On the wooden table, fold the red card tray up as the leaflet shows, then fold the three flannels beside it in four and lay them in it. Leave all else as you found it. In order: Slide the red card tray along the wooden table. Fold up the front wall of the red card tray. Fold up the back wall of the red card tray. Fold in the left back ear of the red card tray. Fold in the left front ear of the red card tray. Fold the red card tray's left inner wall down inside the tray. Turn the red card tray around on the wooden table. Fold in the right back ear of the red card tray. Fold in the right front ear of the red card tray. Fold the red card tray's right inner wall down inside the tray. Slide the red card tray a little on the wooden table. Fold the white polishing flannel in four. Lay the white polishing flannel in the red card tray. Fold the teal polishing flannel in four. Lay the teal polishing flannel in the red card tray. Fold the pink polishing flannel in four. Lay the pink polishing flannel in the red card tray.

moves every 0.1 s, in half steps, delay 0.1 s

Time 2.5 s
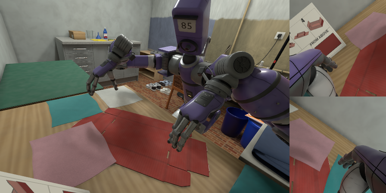C527 R459567390500600500418500442096t515488623i521606624m504606625r487607622e464553471 L536567326500600500582500557096t515512623i521394624m504394625r488393622e618558325

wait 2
R500502500 L500502500
Re502496503 Le507492503
Re503492505 Le510486505
Re504490507 Le512484504
Re504490507 Le513482506
Re504488507 Le514478507
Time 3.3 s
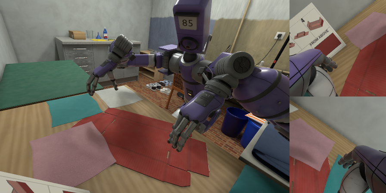C527 R459568390500600500418500442096t515488623i521606624m504606625r487607622e465552472 L536567326500600500582500557096t515512623i521394624m504394625r488393622e620556326

R500502500e505486508 L500502500e516474506
Re507486510 Le517472508
Re508484509 Le517470508
Re507482510 Le517468508
Re507482510 Le514470507
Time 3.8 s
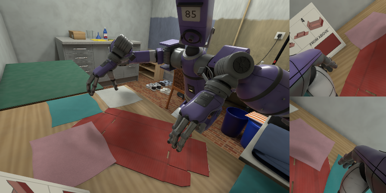C527 R459567390500600500418500442096t515488623i521606624m504606625r487607622e467548474 L536567326500600500582500557096t515512623i521394624m504394625r488393622e624548328

Re508480509 Le514468507
R500502500e508480509 Le514466507
Re508478509 Le513466508
Re508478509 Le512466507
Re508478509 Le510468505
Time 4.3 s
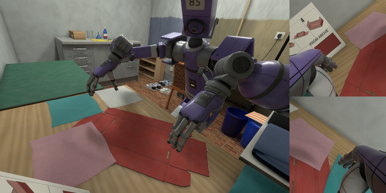C527 R459568390500600500418500442096t515488623i521606624m504606625r487607622e469542477 L536567326500600500582500557096t515512623i521394624m504394625r488393622e628540330

Re507478507 Le509470506
Re507478507 Le509470506
Re509478506 Le506470506
Re509478506 Le506470506
Re509478506 Le504472507
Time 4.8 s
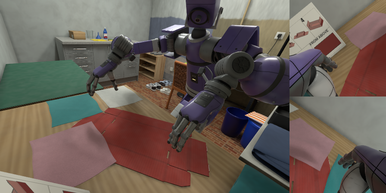C527 R459568390500600500418500442096t515488623i521606624m504606625r487607622e471536479 L536567326500600500582500557096t515512623i521394624m504394625r488393622e630531331

Re509476506 Le504472507
Re510474505 Le504474507
R500498500e510474505 Le503474508
Re512474504 L500498500e503474508
Re509478503 Le502478506
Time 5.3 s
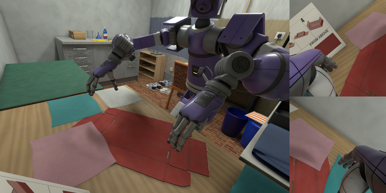C527 R459568390500600500418500443096t515488623i521606624m504606625r487607622e474529480 L536567326500600500582500557096t515512623i521394624m504394625r488393622e631524333

Re507484503 Le501486504
Re506488501 Le501490504
R502496499 L500496500
R500496500 L500496500
Re501494502 Le500496500
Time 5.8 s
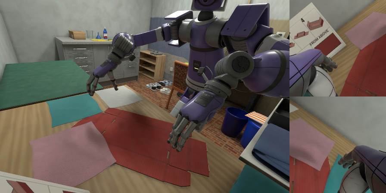C527 R459568390500600500418500442096t515488623i521606624m504606625r487607622e476525481 L536567326500600500582500557096t515512623i521394624m504394625r488393622e632520334

hold
hold
hold
hold
hold
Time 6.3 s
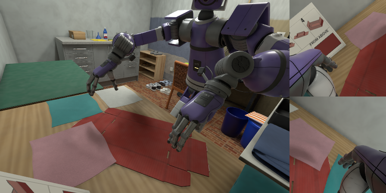C527 R459568390500600500418500442096t515488623i521606624m504606625r487607622e476524481 L536567326500600500582500557096t515512623i521394624m504394625r488393622e632519334

hold
hold
hold
hold
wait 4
L490510511500514500500
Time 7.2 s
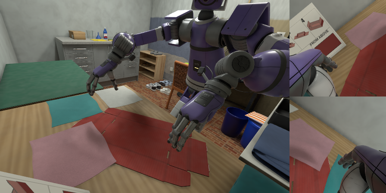C527 R459567390500600500418500442096t515488623i521606624m504606625r487607622e476524481 L536567326500600500582500557096t515512623i521394624m504394625r488393622e632519334

L480520525500526500500
L476524530501530502500
L477522527501530502500
L477522527500530500500
L475522528498530501500
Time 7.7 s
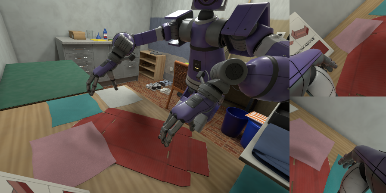C527 R459567390500600500418500443096t515488623i521606624m504606625r487607622e476524481 L531572332500600500592500539096t515512623i521394624m504394625r488393622e629523334

L477522527499530503500
L478524529501532502500
L477522527501532502500
L477522527500530500500
L475522528500530500500
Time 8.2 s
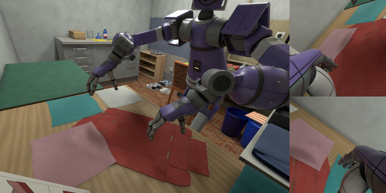C527 R459567390500600500418500442096t515488623i521606624m504606625r487607622e476524481 L525578340499600500600501510096t515512623i521394624m504394625r488393622e624528335

L475524528501530502500
L477522527501530502500
L478522529498530501500
L478522529498530501500
L479524526500528500500
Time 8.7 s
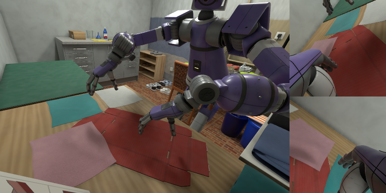C527 R459567390500600500418500442096t515488623i521606624m504606625r487607622e476524481 L518584347498600500598502481096t515512623i521394624m504394625r488393622e616533336

L487528513500516500500
L496532505
L501536502
L502532499
L502518499
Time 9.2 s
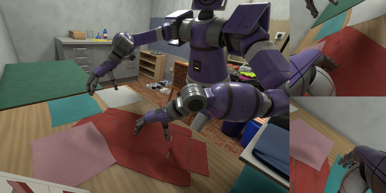C527 R459567390500600500418500442096t515488623i521606624m504606625r487607622e476524481 L515593351498600501595502468096t515512623i521394624m504394625r488393622e612538337

L500506500
hold
hold
L500502500
L500504500
L500504500
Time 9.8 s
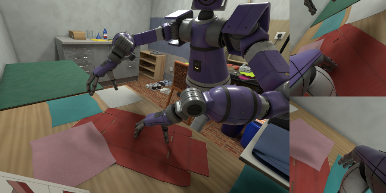C527 R459567390500600500418500442096t515488623i521606624m504606625r487607622e476524481 L515595351498600500595502468096t515512623i521394624m504394625r488393622e612539338

hold
hold
hold
L500502500
L500506500
hold
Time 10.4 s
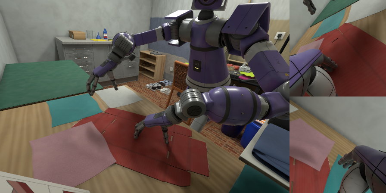C527 R459567390500600500418500442096t515488623i521606624m504606625r487607622e476524481 L515596351498600501595502468096t515512623i521394624m504394625r488393622e612539338

hold
hold
L500502500
hold
L500502500
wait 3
L503504498
L512504497500502500500
L518502495
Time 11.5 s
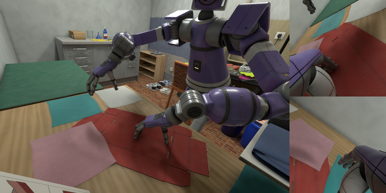C527 R459567390500600500418500442096t515488623i521606624m504606625r487607622e476524481 L515597351498600501595502468096t515512623i521394624m504393625r488393622e612539338

L522502493502502499500
L523502495502504499500
L523502495
L523502495500502500500t500501500
L523502495500504500500m500502501
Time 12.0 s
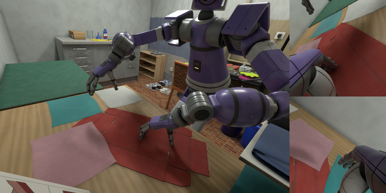C527 R459567390500600500418500442096t515488623i521606624m504606625r487607622e476524481 L521597350498600501594502465096t515512623i521394624m504393625r488393622e617537338

L523502495
L523502495500502500500t500502499
L523504495499504498500
L523504495499510498500
L526504495500518500500m500503500
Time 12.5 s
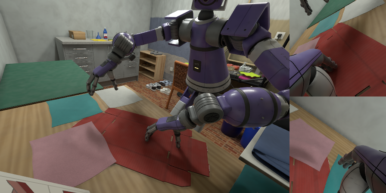C527 R459567390500600500418500442096t515488623i521606624m504606625r487607622e476524481 L527597348498600501593502463096t515512623i521394624m504392625r488393622e622534337

L527502497502520499500
L525502498501520497500m501504500
L515502497
hold
hold
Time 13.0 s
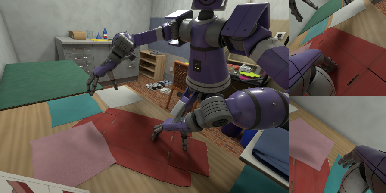C527 R459567390500600500418500442096t515488623i521606624m504606625r487607622e476524481 L533597347498600501586502449096t515513622i521394624m504394625r488393622e624532337

Lt500499500
L500502500500502500500
Lt501498500
L501502502t501497500
Lt501496501m500501501
Lt500496501
L500502500
Lt500497501
hold
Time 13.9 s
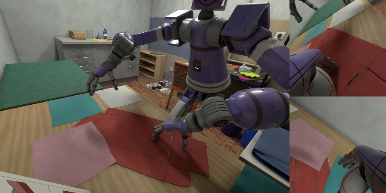C527 R459567390500600500418500442096t515488623i521606624m504606625r487607622e476524481 L533597347498600501586503448096t516509623i521394624m504394625r488393622e624532337

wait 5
Lm501500500
hold
Lt499498500
hold
hold
Lm500500501
hold
hold
hold
Lm500499500
Lm500499499
Ri499500500m500496500
Ri497500500m500476497r500484501
Ri496500500m501449480r500456492 Lt500499501
Ri495500500m502444456r502437465
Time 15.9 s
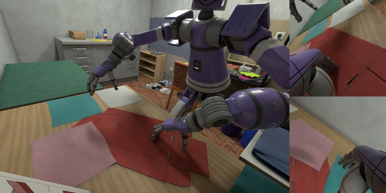C527 R459567390500600500418500443096t515488623i520606624m504599625r487604622e476524481 L533597347498600501586502448096t515508623i521394624m504394625r488393622e624532337

Rm502464456r503451448
Rm501487472r503477456 Lt501499500
Rm501497491r501496478
Rm500499495r500499493 Lt501500499
Rt500501501i500494502r500501496
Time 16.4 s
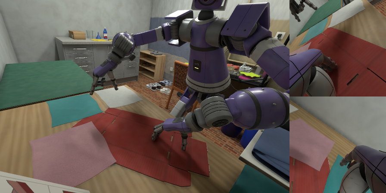C527 R459567390500600500418500442072t515488623i515605624m506544578r490540570e476524481 L533597347498600501586502448096t515508623i521394624m504393625r488393622e624532337

R516506502498496501500t500507502i500487502r500501497
R534512501497490502500t500511501i500484498
R544516502497486502500t500512501i500488496 Lm499500501
R545516504497486502500t500510500i500491489
R545516504497486502500t500506499i501490484
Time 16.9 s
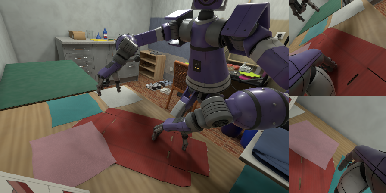C527 R465569391498600498422498437054t515498625i515588623m506544575r490540566e476526483 L533597347498600501586502448096t515508623i521394624m504393625r488393622e624532337

R547518503497486502500t500505496i501489487
R544516502497486502500t500506491i501491493
R544516502497486502500t500511483i500496498
R544516502497488502500t500510485i500497499
R544516502497488502500t501511490i500499500
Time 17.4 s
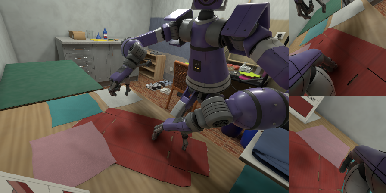C527 R479574391496600494432493427031t516513613i516574608m506544575r490540566e478530486 L533597347498600501586503448096t516508623i521394624m504394626r488393622e624532337

R544516502497486502500t500502503i501495499m500500499r500500499
R543516503497486502500t500499500i500499500r500499500
R545518504497486502500t500501498i500498499r500499500 Lm500500499
R544516502497486502500t501510494i501493498m500500498r500500498
R544514502497486502500t501517494i502487495m500500497r500500497
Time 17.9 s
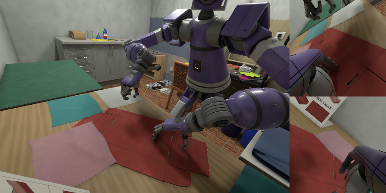C527 R490578392495599490441489420025t516517608i517571607m506544574r490540566e480533488 L533597347498600501586503448096t516508623i521394624m504394626r488393622e624532337

R545516504497486502500t500501500i499503501m500500501r500501500
R540514503498488504500m500500502r500500502
R535510499497490502500e487476484 Lm500500501
R521506499t500496501e461418466
R504504502500498500500i500501500e466420470 Le498494497
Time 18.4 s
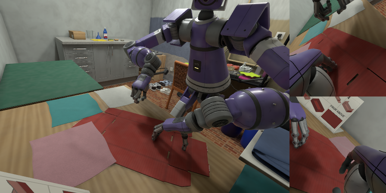C527 R501582392493599486452485414021t516522606i517572607m506544574r490540566e480534487 L533597347498600501586502448096t515508623i521394624m504394625r488393622e624532337

Re487464487
hold
hold
hold
hold
hold
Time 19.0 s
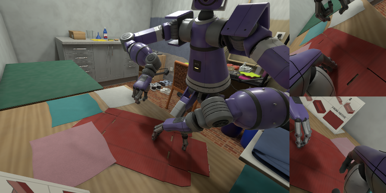C527 R502582393493599486452485413022t516521606i517573607m506544574r490540566e476524483 L533597347498600501586503448096t516508623i521394624m504394625r488393622e624531336

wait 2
R503502501501500497500
R507504500500502493500
R514506500500506486500
R524510501501508476500e502500499
R534512501500512467500e501498497
R544512502500516457500e501502497
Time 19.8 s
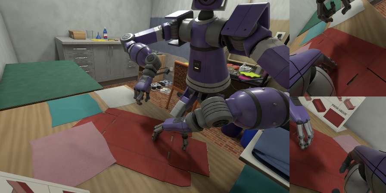C527 R506584393504599487448491415022t516521606i517573607m506544574r490540566e476525483 L533597347498600501586503448096t516508623i521394624m504394625r488393622e624531336

R554510503502520448500e502504499
R560504501504526440500e502504499
R568500501507532431500e502504499
R571494499510536424500e502506499 Lm500499500
R572482496514542419500e502506499
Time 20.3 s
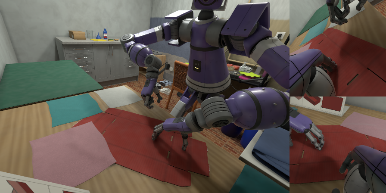C527 R523585393550585483434525429022t516521606i517573607m506544574r490540566e476526483 L533597347498600501586503448096t516509623i521394624m504394625r488393622e624531336

R569472493518548414500e502506499
R566462488524554408500e503506501
R557454482529558402500e504508499
R546448475534560399500e503508498
R534444471540562397500e503508498
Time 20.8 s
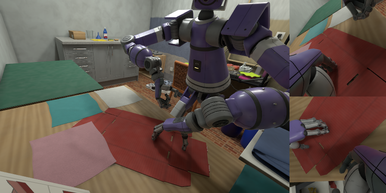C527 R544574389587527458459586471022t516521606i517573607m506544574r490540566e477528482 L533597347498600501586503448096t516508623i521394624m504394625r488393622e624531336

R519442466547564393500e504508499
R504444462554564389500e504508499
R490450459559564385500e503510498
R480460458561562384500e504512499 Lm500499499
R471464459558562384500e504510499
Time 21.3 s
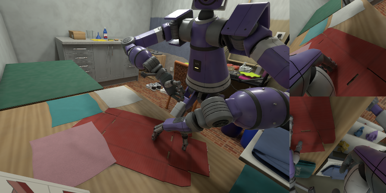C527 R546557378546484413553584513022t516521606i517573607m506544574r490540566e478530482 L533597347498600501586503448096t516508623i521394624m504394625r488393622e624531336

R459470462551562391500e503504501
R448482465548564390500e500504500 Lm500500501
R444502472546564398500e500504500 Lm500501501
R440520482548564402500e502502499
R438536493548564409500e500498500
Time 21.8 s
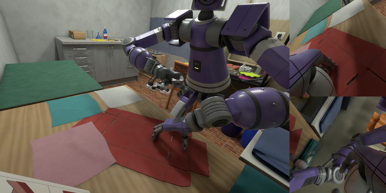C527 R529554367479526406595482474022t516521606i517573607m506544574r490540566e478530481 L533597347498600501586502448096t516508623i521394624m504393625r488393622e624531336

R441548505545562418500e500498500
R446556516544562424500e499496498
R456558524541558435500e498494497 Lm500501500
R462560534542558439500e498494497
R473556539538552449500e498496497 Lm500502500
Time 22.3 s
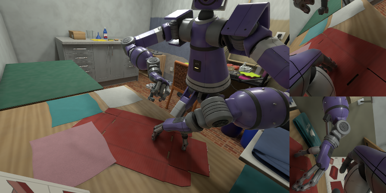C527 R515568371472575440541453422022t516521606i517573607m506544574r490540566e478529480 L533597347498600501586502448096t516509623i521394624m504393625r488393622e624531336

R480552542537548457500e498496497
R485546543532544465500e498494497
R488538541527538473500e498494497 Lm500502501
R494530538524532478500e498496497
R497524533521526481500e499496496
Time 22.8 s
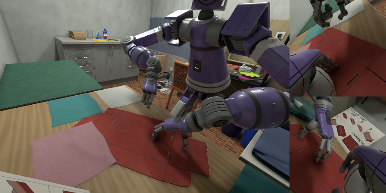C527 R510583384489597477486476404022t516521606i517573607m506544574r490540566e477528480 L533597347498600501586502448096t516509622i521394624m504393625r488393622e624531336

R498518525517520486500e499498496
R498512516512514492500e499498496
R500506507
R499502503502502499500
hold
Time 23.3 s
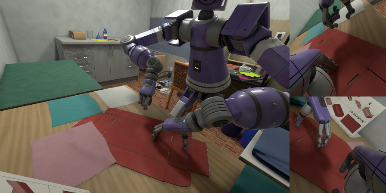C527 R510587390497600491468491406022t516521606i517573607m506544574r490540566e477528480 L533597347498600501586503448096t516509622i521394624m504394625r488393622e624531336

hold
hold
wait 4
R499516498
R498530497
R498536497 Lt500499500
